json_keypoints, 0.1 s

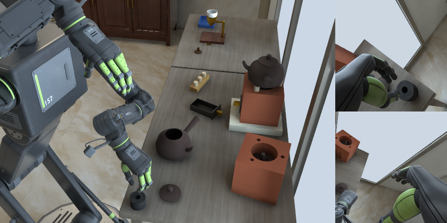R 352 -81 503, 0 0 -100, 100 0 0, 96, tips 15 -12 123, 21 106 124, 4 106 125, -13 107 122, -28 104 102. L 382 -41 98, 1 1 -100, -99 12 -1, 20, tips 15 -29 124, 24 -64 125, 6 -65 126, -10 -40 66, -22 -39 60. Base. Camera 810 -683 984, -35 71 -62, 90 44 0
{"right": {"points": [352.7, -81.2, 623.4, 294.4, -81.2, 503.6, 410.4, -81.2, 503.3], "thumb": [15.0, -12.0, 123.1], "index": [21.1, 105.6, 124.2], "middle": [3.9, 106.3, 125.3], "ring": [-12.5, 106.7, 121.6], "little": [-28.1, 104.4, 102.2]}, "left": {"points": [380.8, -41.9, 218.5, 361.6, -38.8, 98.4, 401.6, -43.8, 98.6], "thumb": [14.8, -29.1, 124.4], "index": [23.8, -64.2, 125.0], "middle": [6.4, -64.7, 125.5], "ring": [-9.8, -40.2, 65.9], "little": [-21.7, -38.9, 60.0]}, "base": [0.0, 0.0, 0.000]}

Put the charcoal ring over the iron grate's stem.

{"right": {"points": [352.8, -80.7, 623.5, 294.5, -80.9, 503.7, 410.5, -81.0, 503.4]}, "left": {"points": [378.6, -43.9, 205.5, 359.0, -40.9, 85.4, 399.4, -46.0, 85.5], "thumb": [14.8, -29.2, 124.3], "middle": [6.4, -65.0, 125.3], "ring": [-9.9, -40.1, 66.0], "little": [-21.5, -39.0, 60.0]}, "base": [0.0, 0.1, 0.000]}
